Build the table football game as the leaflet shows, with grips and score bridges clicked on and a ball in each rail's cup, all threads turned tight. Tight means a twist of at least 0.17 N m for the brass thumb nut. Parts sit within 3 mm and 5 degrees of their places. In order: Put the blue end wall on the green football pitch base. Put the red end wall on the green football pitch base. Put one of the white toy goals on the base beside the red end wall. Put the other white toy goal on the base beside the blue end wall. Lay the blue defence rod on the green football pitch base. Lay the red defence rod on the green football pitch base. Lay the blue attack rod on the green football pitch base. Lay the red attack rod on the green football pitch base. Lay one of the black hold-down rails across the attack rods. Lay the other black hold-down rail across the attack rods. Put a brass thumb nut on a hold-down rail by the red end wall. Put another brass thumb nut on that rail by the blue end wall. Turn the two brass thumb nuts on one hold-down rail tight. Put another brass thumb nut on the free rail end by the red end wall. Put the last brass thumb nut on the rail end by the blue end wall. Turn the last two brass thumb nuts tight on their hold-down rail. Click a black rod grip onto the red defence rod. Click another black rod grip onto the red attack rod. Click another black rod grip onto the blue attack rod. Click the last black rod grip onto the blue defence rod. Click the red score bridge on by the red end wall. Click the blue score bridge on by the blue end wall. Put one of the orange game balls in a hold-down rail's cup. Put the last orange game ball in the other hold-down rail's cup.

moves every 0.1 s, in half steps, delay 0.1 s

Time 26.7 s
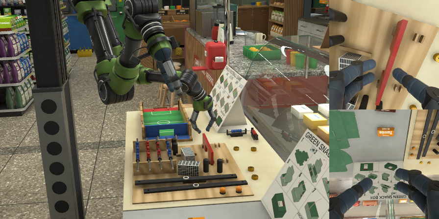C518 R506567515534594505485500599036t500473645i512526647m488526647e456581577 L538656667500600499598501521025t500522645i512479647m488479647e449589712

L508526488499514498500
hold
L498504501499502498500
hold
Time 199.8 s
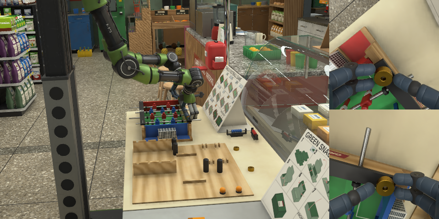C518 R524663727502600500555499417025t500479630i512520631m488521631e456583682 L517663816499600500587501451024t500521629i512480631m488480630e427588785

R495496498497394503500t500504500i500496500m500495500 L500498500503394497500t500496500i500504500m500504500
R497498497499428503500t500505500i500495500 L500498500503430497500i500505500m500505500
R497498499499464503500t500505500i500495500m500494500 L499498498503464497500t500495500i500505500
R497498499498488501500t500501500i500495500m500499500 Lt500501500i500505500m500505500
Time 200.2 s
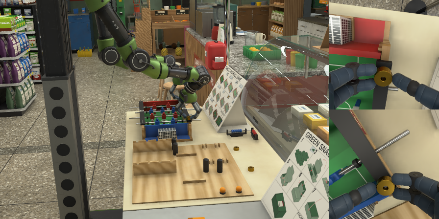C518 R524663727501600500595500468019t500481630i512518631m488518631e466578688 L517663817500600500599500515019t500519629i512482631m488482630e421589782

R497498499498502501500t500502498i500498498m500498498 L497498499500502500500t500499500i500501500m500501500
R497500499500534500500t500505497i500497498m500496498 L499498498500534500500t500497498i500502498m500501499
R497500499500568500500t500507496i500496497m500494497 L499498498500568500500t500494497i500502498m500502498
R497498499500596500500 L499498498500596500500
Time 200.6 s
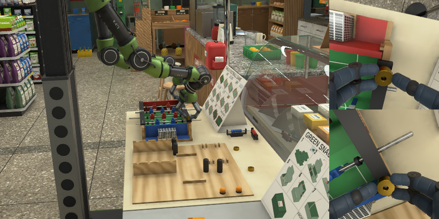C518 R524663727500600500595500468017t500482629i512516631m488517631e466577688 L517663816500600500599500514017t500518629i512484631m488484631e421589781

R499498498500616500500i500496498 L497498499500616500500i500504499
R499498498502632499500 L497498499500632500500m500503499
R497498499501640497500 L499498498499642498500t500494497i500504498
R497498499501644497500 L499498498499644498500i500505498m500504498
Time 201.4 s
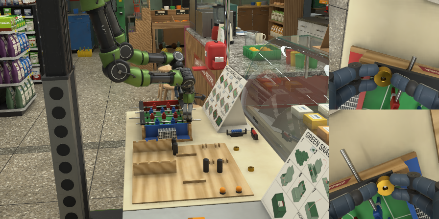C518 R524663727499600498470498405016t500483629i512516630m488516631e442587677 L517664816501600501516501401016t500517629i512484631m488484630e440585793

R497498499502590495500t500503498i500498499m500497498 L497496499499590503500t500497499i500503499m500502499
R497498499501554497500t500501500i500499500m500499500 L499496498501556502500t500499500i500501500m500501500
R497498499501524497500t500499500i500501500m500501500 Lt500501500i500499500m500499500
R497498499499508498500t500498500i500503500m500503500 L499498498501508502500t500503500i500497500m500497500
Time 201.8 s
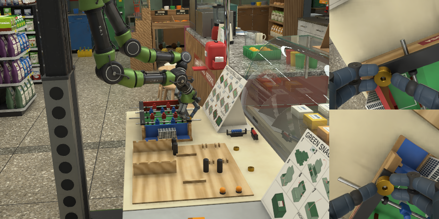C518 R524663727499600500423499437017t500482629i512516630m488516631e436588676 L516663816501600499459500409016t500518629i512484631m488484630e449582796

R497500499499488498500t500497500i500504500m500504500 L499498498501486502500
R497500499499452498500i500503500m500503500 L499498498501452502500
R497500499500422500500 L497500499500420500500
R499498498500396500500 L497498499500396500500i500498500m500499500
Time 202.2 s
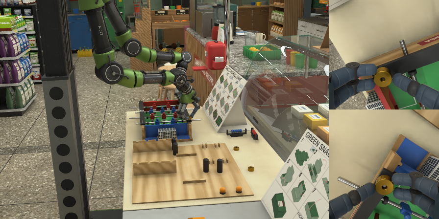C518 R524663727500600499427499432024t500479630i512519631m488520631e436588676 L517663816500600500466500406022t500520629i512481631m488481630e449582796

R499496498500376500500 L497498499500376500500
R498496501502362499500 L499498498500364500500t500501500
R498496501503358501500 L499498498499358498500
R500498500501356502500 L499498498501358497500
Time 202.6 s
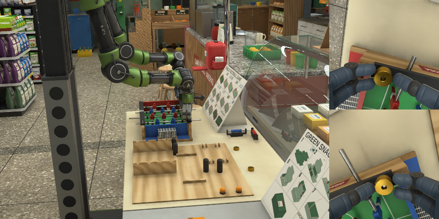C518 R524663727501600499490499401024t500479630i512520631m488520631e444587677 L517663816499600500536500407023t500521629i512480631m488480631e438586792

R499498498501356502500 L497498499501358497500
R499498498499366503500 L497498499501366497500
R497498497499380503500 L500498500501380497500
R497498497499392503500t500503500i500497500m500497500 L500498500503394497500t500498500i500503499m500502500
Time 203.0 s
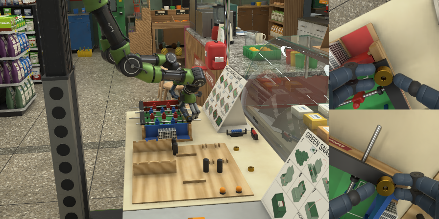C518 R524663727501600500570499428025t500479630i512520631m488520631e459582683 L517663816499600499595501468024t500521629i512480631m488480631e425589784

R497496497499422503500t500505500i500495500m500494500 L502498499503424497500t500495500i500506499m500505500
R497496499499458503500t500505500i500495500 L501498497501458497500
R497498499498484501500t500505500i500495500m500494499 L499498498502484499500t500495500i500505500m500505500
Rt500501500i500499500m500498499 Lt500499499i500501499m500501499
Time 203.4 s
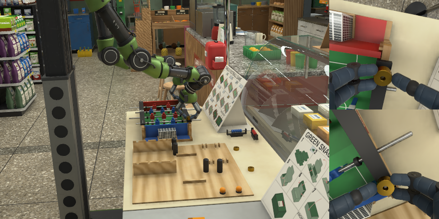C518 R524663727500600501596500472017t500482630i512516631m488517632e466577688 L517663816500600499598500518018t500518629i512483631m488483631e421589781

Rt500503498i500498499m500496498 Lt500497498i500502498m500502498
Rt500505496i500496497m500495497 Lt500495496i500504497m500504497
Rt500506496i500495497m500494496 Lt500494497
R497498499500504500500 L497498499500502500500i500505498m500505498
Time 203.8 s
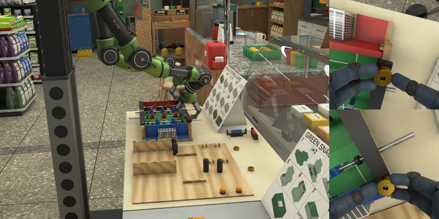C518 R524663727500600500597500474016t500483629i512516631m488517631e467577689 L517663816500600500598500520017t500518629i512483630m488483630e421589781

R497498499500530500500m500494497 L497498499500528500500
R497498499500562500500 L497498497500562500500
R497498499500590500500t500503498i500497499m500495498 L497498497500592500500
R497498499500612500500t500504498 L497498497500614500500
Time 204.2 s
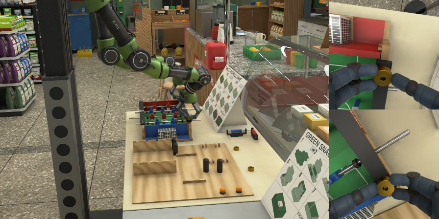C518 R524663727500600500591500459016t500484629i512516630m488517631e465578687 L517664816500600500600500505016t500518629i512484630m488484630e422589782

R497498499502630499500m500494498 L497498497499630498500
R497498499502640499500t500505497i500496498m500494497 L495498498499640498500
R497498499502644499500t500506497 L495498498497644499500
R497498499502644499500 L496498500498644501500
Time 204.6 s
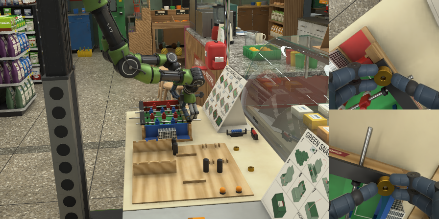C518 R524663727500600499539499408016t500483629i512516631m488517631e453584681 L517664816500600501576501435016t500518629i512484630m488484630e429588787

R497498497501642497500 L496498500498640501500
R497498497501630497500 L496498500498628501500
R497498499501616497500 L496498500498616501500
R497498499503596497500t500504498i500497498m500497498 L496498500499596503500t500496498i500503499m500503499
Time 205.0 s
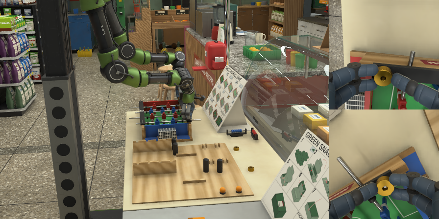C518 R524663727499600499455498411015t500483629i512515630m488516631e440588676 L516664816501600501500501400016t500518629i512484630m488484630e442584794

R497498499502562495500t500501500i500499500m500499500 L496498500499562503500t500499500i500501500m500501500
R496498500500530496500t500499500i500501500m500501500 L497498499501530502500t500501500i500499500m500499500
R496498500499510498500t500498500i500503500m500503500 L497498499t500503500i500498500m500497500
R496498500500492500500t500497500i500504500m500504500 L497498499500492500500i500497500
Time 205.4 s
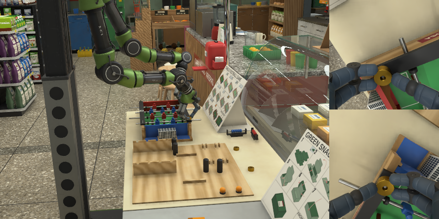C518 R524663727500600500421500439017t500482630i512516631m488516631e436588675 L516664816500600500457500410018t500518629i512483631m488484631e449581796

R497500499500460500500 L499498498500458500500
R499500498499426498500t500498499 L500498500500426500500
R499498498499400498500 L502496499500400500500m500499500
R499498498500380500500 L499496498499380498500m500499500
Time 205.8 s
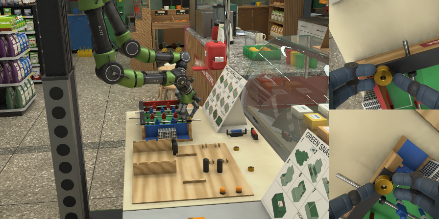C518 R524664727500600500435499424024t500479629i512520631m488520631e437588676 L516664816500600500476500403023t500521629i512480631m488481631e447582795

R498498501500366500500 L499496498499366498500t500501500m500499500
R500496500503358501500t500500501 L499498498499360498500
R500496500501356502500i500501500 L500498500501358497500
R499498498501356502500 L499498498501356497500
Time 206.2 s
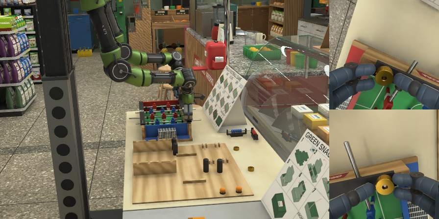C518 R524664727501600499507499400025t500478629i512520631m488520631e447586678 L516663817499600500552500415024t500522629i512480631m488480631e435587790

R497498499501362502500 L499498498501362497500
R497498497499374503500 L499498498501374497500
R497496497499386503500t500502500i500498500m500498500 L500498500503388497500t500499500i500502500m500502500
R497496497497418503500t500505500i500495500m500494500 L500498500503418497500t500495500i500505500m500505500
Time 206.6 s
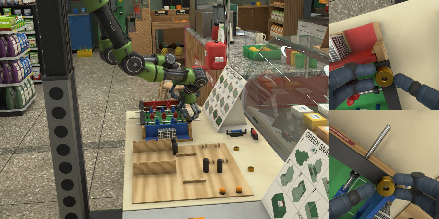C518 R524664727501600501580499440025t500478630i512521631m488520631e461580684 L516663817499600499599501483024t500522629i512480631m488480631e424589783

R497498497499454503500t500505500i500495500 L502496499503456497500i500505500
R497498499498482501500t500505500i500495500m500494500 L499498498501482497500t500495500i500505500m500505500
Rt500501500i500499500m500498499 Lt500499500i500501500m500501500
R497500499497524499500t500502498i500498499m500497498 L497498499500524500500t500498499i500502499m500502499
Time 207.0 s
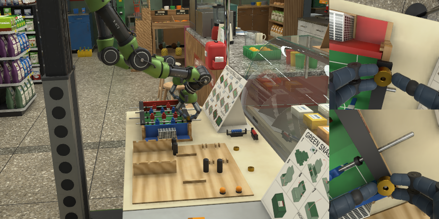C518 R524663727500600501596500473017t500483630i512517631m488517632e467577688 L517663817500600500598500519017t500518630i512484631m488484631e421589781

R497500499500560500500t500505497i500496498m500495497 L497498497501560502500t500495497i500504498m500503498
R497500499500588500500t500506496i500495497m500494496 L497500499500588500500t500493495i500505497m500504497
R497500499500612500500t500505497i500496498m500494497 L497500497500612500500t500494496i500504498m500504498
R497498499500628500500t500505497 L497498497499628498500t500493497i500504498m500504498
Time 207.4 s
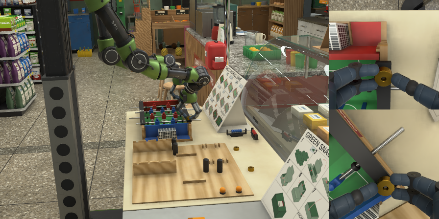C518 R524663727500600500585500447016t500483629i512516631m488517631e463579686 L517663817499600500600501491016t500518629i512485630m488485630e422589782

R497498499502640499500 L498498496499640498500m500504499
R497498499502644499500 L497498497497642499500
R497498499501644497500i500496498 L497498497497644499500
R497498499501642497500 L497498497498642501500
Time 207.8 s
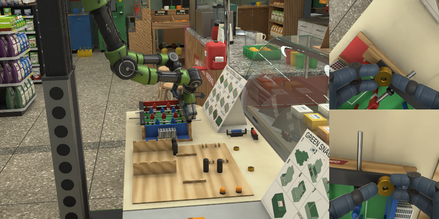C518 R524664727500600499520499402016t500483629i512516631m488516631e450585679 L517664816500600501562501421015t500518629i512485630m488485630e432587788

R497498499503632497500 L497498497498630501500
R497498499503618497500 L495498498498616501500
R496498500503600497500t500504498i500497498m500496498 L495498498498598501500t500496498i500503499m500503499
R496498502503566497500t500501500i500499500m500499500 L496498500498566501500t500499500i500501500m500501500
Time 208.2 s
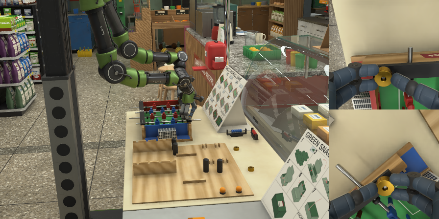C518 R524664727499600499442498419016t500483629i512516630m488516631e439588676 L517663816501600501484501401015t500517629i512484630m488485630e445583795

R496498500501534497500t500499500i500501500m500501500 L497498499t500501500i500499500m500499500
Rt500498500i500503500m500503500 L497498499500510500500t500503500i500498500m500498500
R496498500499496498500t500497500i500504500m500504500 L497498499500494500500t500504500i500497500m500496500
R497498499499464498500 L499498498500462500500m500497500
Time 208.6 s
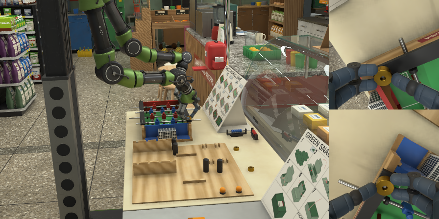C518 R524664727499600500421500439019t500481629i512517631m488517631e436588676 L516663816500600500456500410018t500519629i512483631m488484631e450581796

R499498498500430500500 L499498498500430500500t500501500
R499498498500402500500 L499498498500402500500
R500498500500382500500 L499498498500382500500i500499500m500499500
R498498501502366499500 L500498500500368500500
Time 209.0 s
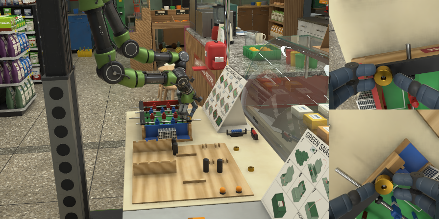C518 R524664727499600499446499416024t500479629i512520631m488520631e438588676 L516664816500600500490500400023t500522629i512481631m488481631e445583795

R500498500503358501500 L499498498501360497500m500499500
R500498500503356501500m500501500 L499498498501356497500
R499498498501356502500 L499498498501356497500
R497496499501362502500 L500496500501362497500
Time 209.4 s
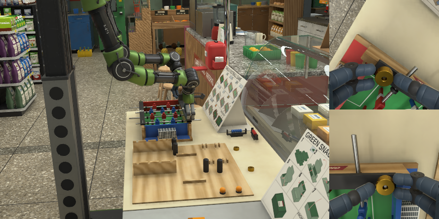C518 R524664727501600499527499404024t500479629i512520631m488520631e450585680 L516664816499600500568501427024t500521629i512480631m488480631e432587788

R497496499499374503500t500499500 L500496500501374497500
R497496499499386503500t500501500i500499500m500498499 L500496500503386497500t500499500i500501500m500501500
R497498497499412503500t500505500i500495500m500494499 L502498499502414495500t500499500i500505500m500505500
R497498497498448501500 L501498497502450495500t500499500
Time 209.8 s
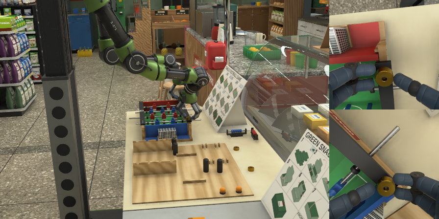C518 R524664727501600501588500453024t500479629i512520631m488520631e464579686 L516664817498600499600502498024t500521629i512480631m488480631e422589782

Rt500505500i500495500m500495500 L499498498t500501500i500505500m500505500
Rt500501500i500499500m500499500 Lt500501500i500505500m500500499
Rt500503498i500498498m500498498 Lt500499500i500501500m500501500
Rt500505496i500496497m500496497 Lt500496499i500502499m500502499
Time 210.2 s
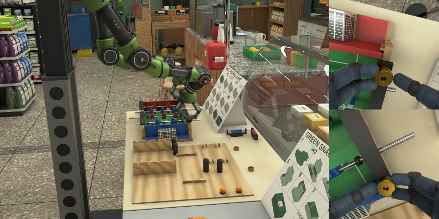C518 R524663727500600500597500474018t500483630i512517631m488517631e467577688 L517663817501600500598499520019t500521629i512485631m488484631e421589781

Lt500494497i500503497m500504498
Ri500495498m500495498 Lt500494497i500505497m500505498
R497498499500510500500 L499498498500510500500
R497498499500542500500i500495498 L499498498500542500500m500506498
